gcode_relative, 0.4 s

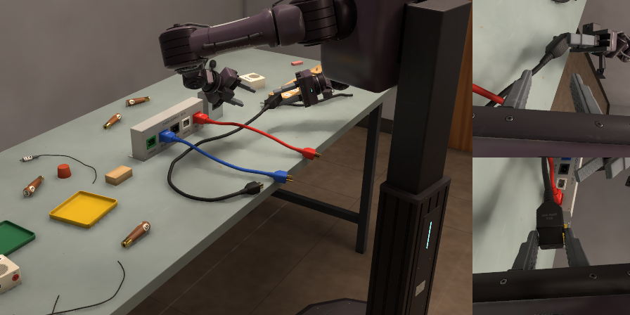R 463 -111 108, 59 76 -28, 8 29 95, 33. L 476 29 148, -15 -85 -50, -49 -37 79, 50. Base. Camera -764 1279 834, 64 -62 -45, -70 -71 0

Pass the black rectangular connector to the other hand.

T1 G91 G1 X-9.3 Y-12.4 Z14.2 A2.2 B-15.3 C2.6 S0.0
T2 G91 G1 X-4.7 Y-46.1 Z-5.3 A-11.6 B0.6 C-11.3 S49.9
